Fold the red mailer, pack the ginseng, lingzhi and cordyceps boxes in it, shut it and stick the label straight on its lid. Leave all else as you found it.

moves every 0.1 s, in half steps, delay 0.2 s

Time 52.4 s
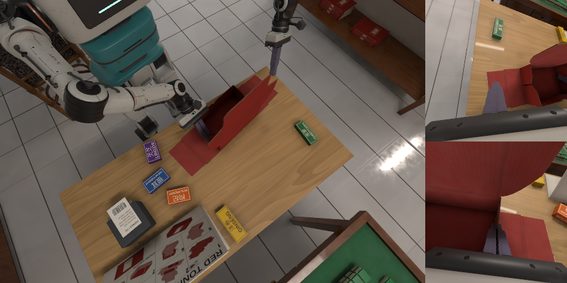C571 R497704324546576455429500429002e424605314 L569686397501586449435462434000e524600485

L502500499
hold
hold
R500502500503500497500 L501500502
R498502501506500494500 L499502503
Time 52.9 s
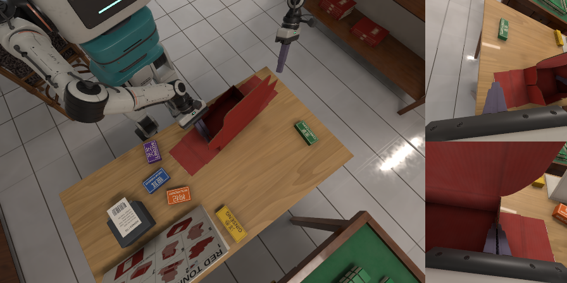C571 R497704324546576455429500429002e424605314 L575687401496585447436457436000e525602482

R498502501508500493500 L495522497
R499502498508500493500e485498486 L492544494
L493550492
R500502500 L493550492
R500502500502500499500 L491548492
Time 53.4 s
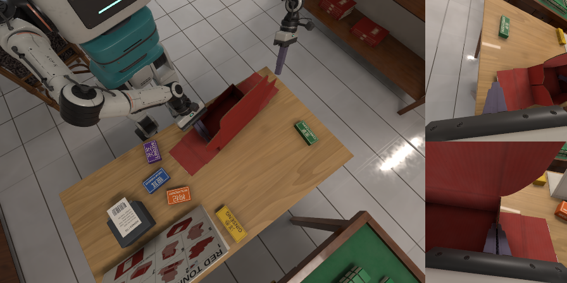C571 R497704324550576459430507429002e421605311 L574692400496585448436457436000e526603481

L491544490
L488530487
L482518483
L482504483497500503500
L483492484492500509500
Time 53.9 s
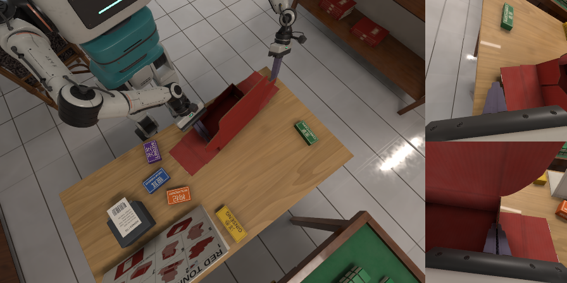C571 R497704324550576459430508429002e421605311 L571703397496585448436457436000e527608477

R503502503499500503500 L483476484487502512500
R506502505495500506500 L479460481484502516500
R506504506495500506500 L470440470484502517500e499484509
R506502506497500505500 L461432462484502517500
R504502505499500503500 L471454474
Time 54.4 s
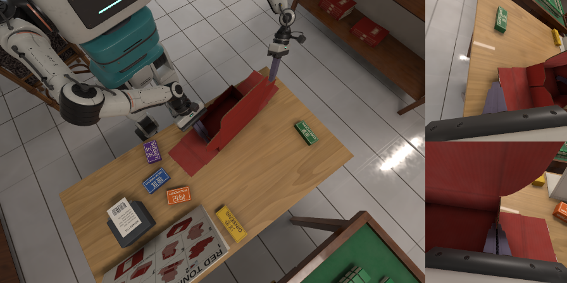C571 R496704323548576456430503429002e423604312 L568699394490580441440447440000e526609478

R503504503 L489484491
L497496497499502503500
hold
hold
R503510501 L481482487497500503540
